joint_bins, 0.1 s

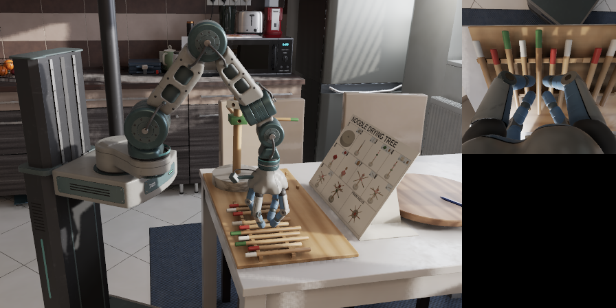R joints 26 -50 29 124 -1 28 -53, 488 59 816, 0 0 -100, 22 97 0, 28, tips 0 -24 157, 23 0 158, 0 23 158, -23 0 158. Torso joints 582. Base. Camera 816 -1087 1439, -34 88 -34, 93 36 1

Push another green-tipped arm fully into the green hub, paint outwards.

128 128 133 127 128 124 128 45 128 128 128 128 128 128 128 128 128 128 128 128 128 128 128 128
